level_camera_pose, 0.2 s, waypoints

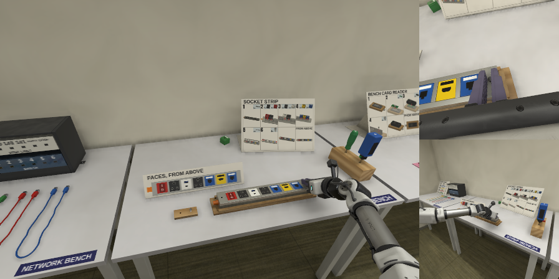R 407 579 598, -17 57 80, 98 0 20, 9. Base. Camera 646, 0 53 85, 100 0 0
R602645399483557580598500520009 B500500500

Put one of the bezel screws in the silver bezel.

R602645399483557580598501520023
